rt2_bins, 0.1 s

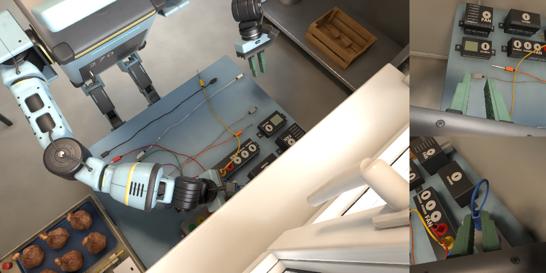R 709 18 123, 29 65 -70, 92 -40 0, 12. L 473 332 200, 57 -7 -82, -10 -99 1, 22. Base. Camera 780 -190 991, -28 27 -92, 64 77 3

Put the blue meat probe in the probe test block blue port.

0 128 128 120 128 128 128 255 128 128 128 128 128 128 205 128 128 128
